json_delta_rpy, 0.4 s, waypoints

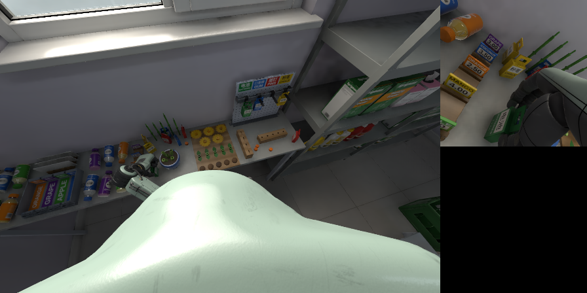R 456 327 888, -1 -12 -99, 100 -1 0, 45, tips 19 24 148, 31 88 150, 8 87 149, -14 49 76. Base. Camera 96 -9 1679, 50 -7 -87, -14 -99 0

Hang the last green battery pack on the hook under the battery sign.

{"arm": {"position": {"x": -12.9, "y": -17.5, "z": 31.9}, "rotation": {"roll": 0.0, "pitch": 0.0, "yaw": 0.1}, "grip": 0.26, "thumb": {"thumb_x": 0.0, "thumb_y": 3.7, "thumb_z": 0.2}, "index": {"index_x": -0.9, "index_y": -3.0, "index_z": 0.1}, "middle": {"middle_x": 0.0, "middle_y": -2.2, "middle_z": 0.1}, "ring": {"ring_x": 0.0, "ring_y": 1.1, "ring_z": -4.8}}, "base": {"forward": 0.2, "left": 0.0, "turn_left": 0.0}}
